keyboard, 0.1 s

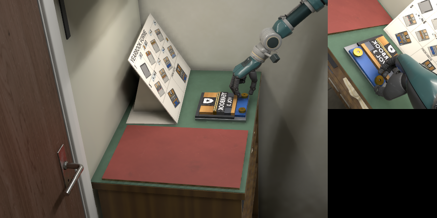R 211 1051 1774, 1 100 0, -98 1 -18, 29, tips 15 25 125, 24 69 125, 6 69 125, -10 40 66, -21 39 60. Base. Camera 1096, -5 52 85, 100 9 0

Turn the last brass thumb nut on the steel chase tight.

> s1 q4 x1
